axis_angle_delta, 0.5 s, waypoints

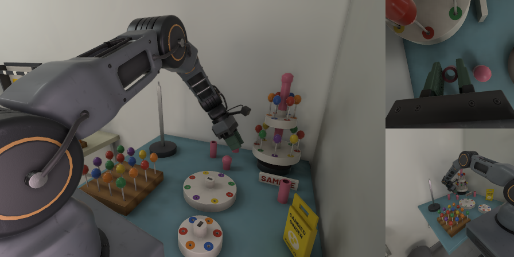R 648 -38 73, 7 -57 -82, -99 -12 0, 25. Base. Camera 20 -264 385, 78 52 -36, 55 -84 -1

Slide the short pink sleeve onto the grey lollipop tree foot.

position: -8.1 8.8 -0.5; rotation: 0.01 0.02 1.00 9.9; gripper: 1.7
base: 0.0 0.0 0.0
